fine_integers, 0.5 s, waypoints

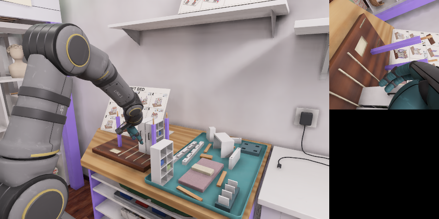R 523 164 114, 36 -15 -92, 42 91 2, 50, tips 13 8 105, 20 71 105, 5 71 105. Base. Camera -45 -349 438, 80 54 -26, 55 -83 -2
52320,16399,11391,6015,26822,-964,4995,1266,822,10462,1999,7061,10543,540,7092,10520,0,0,0

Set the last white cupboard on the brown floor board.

48427,13327,13445,14832,24519,-2109,5092,1276,787,10461,1997,7086,10542,536,7105,10516,-18,-2,0
